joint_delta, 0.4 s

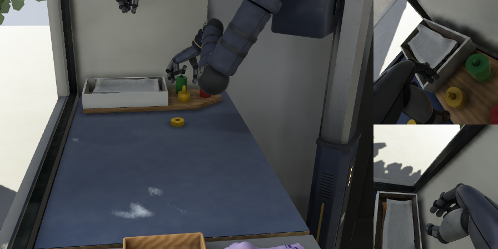R joints 93 -17 -84 49 57 -77 61, 623 195 1293, 0 0 -100, 99 13 0, 20, tips 15 29 124, 21 64 125, 4 65 125, -13 65 121, -28 66 109. L joints 21 21 -53 116 -7 -104 75, 449 104 1043, 0 0 -100, -91 -43 0, 64, tips 15 -7 125, 24 -86 125, 7 -87 126, -10 -41 66, -21 -39 60. Torso joints 936. Base. Camera -416 1414 1544, 50 -77 -40, -84 -55 1

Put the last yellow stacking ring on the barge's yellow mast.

R499502500502500500500499t500500500i500500500m500500500r500500500l500500500 L445603528592528524504501t500500500i500500500m500500500r500500500l500500500 B500500500
